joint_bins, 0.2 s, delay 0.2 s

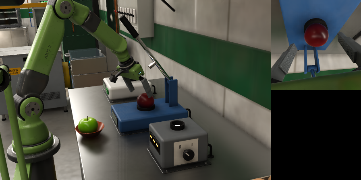R joints -26 23 107 -6 27 -8, 434 215 146, 40 20 -90, -45 89 0, 104. Camera 114 -936 544, 24 92 -31, 96 -26 -4

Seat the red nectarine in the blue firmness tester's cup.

128 109 141 126 136 126 255
